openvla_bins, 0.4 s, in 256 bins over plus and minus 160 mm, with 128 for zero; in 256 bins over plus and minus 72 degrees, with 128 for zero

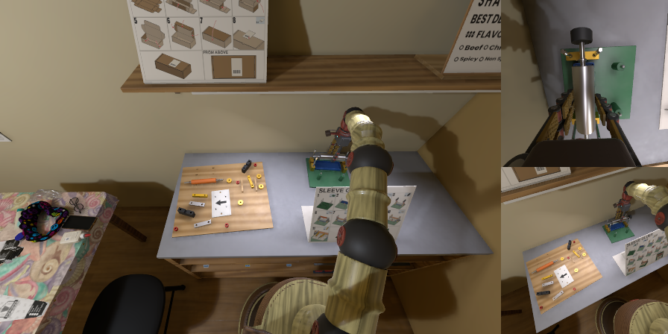R 475 -65 1077, 0 61 79, -8 79 -61, 43. Base. Camera 932, 0 -61 -79

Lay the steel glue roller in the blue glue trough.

128 139 143 128 128 128 64 128 128 128
